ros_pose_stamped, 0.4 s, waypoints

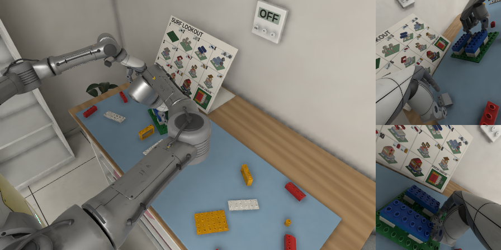R 684 78 839, -1 -1 -100, 91 -42 0, 17, tips 15 27 134, 17 71 135, 7 49 67, -11 46 60. L 752 359 846, 0 0 -100, -72 70 0, 27, tips 14 -20 134, 17 -80 136, 7 -47 80, -11 -44 71. Base. Camera 182 -453 1585, 51 46 -73, 66 -75 0
right_pose: {position: {x: 0.6836, y: 0.0783, z: 0.8395}, orientation: {x: 0.843, y: 0.538, z: -0.006, w: 0.002}}
right_gripper: {position: 0.0172}
right_thumb: {thumb_x: 0.0147, thumb_y: 0.0267, thumb_z: 0.1338}
right_index: {index_x: 0.0167, index_y: 0.0715, index_z: 0.1353}
right_middle: {middle_x: 0.0073, middle_y: 0.0488, middle_z: 0.0675}
right_ring: {ring_x: -0.0111, ring_y: 0.0463, ring_z: 0.0602}
left_pose: {position: {x: 0.7524, y: 0.3589, z: 0.8457}, orientation: {x: 0.390, y: -0.921, z: 0.001, w: 0.000}}
left_gripper: {position: 0.0268}
left_thumb: {thumb_x: 0.0136, thumb_y: -0.0205, thumb_z: 0.1342}
left_index: {index_x: 0.0165, index_y: -0.0800, index_z: 0.1356}
left_middle: {middle_x: 0.0065, middle_y: -0.0469, middle_z: 0.0798}
left_ring: {ring_x: -0.0106, ring_y: -0.0436, ring_z: 0.0711}
base: {forward: 0.0000, left: 0.0000, turn_left: 0.000}

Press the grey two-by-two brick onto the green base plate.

right_pose: {position: {x: 0.6823, y: 0.0783, z: 0.8397}, orientation: {x: 0.842, y: 0.539, z: -0.006, w: 0.002}}
right_gripper: {position: 0.0228}
right_thumb: {thumb_x: 0.0142, thumb_y: 0.0222, thumb_z: 0.1336}
right_index: {index_x: 0.0166, index_y: 0.0777, index_z: 0.1354}
right_middle: {middle_x: 0.0073, middle_y: 0.0484, middle_z: 0.0700}
right_ring: {ring_x: -0.0110, ring_y: 0.0453, ring_z: 0.0621}
left_pose: {position: {x: 0.7511, y: 0.3587, z: 0.8316}, orientation: {x: 0.390, y: -0.921, z: 0.001, w: -0.001}}
left_gripper: {position: 0.0152}
left_thumb: {thumb_x: 0.0151, thumb_y: -0.0286, thumb_z: 0.1344}
left_index: {index_x: 0.0166, index_y: -0.0732, index_z: 0.1356}
left_middle: {middle_x: 0.0070, middle_y: -0.0470, middle_z: 0.0802}
left_ring: {ring_x: -0.0106, ring_y: -0.0436, ring_z: 0.0712}
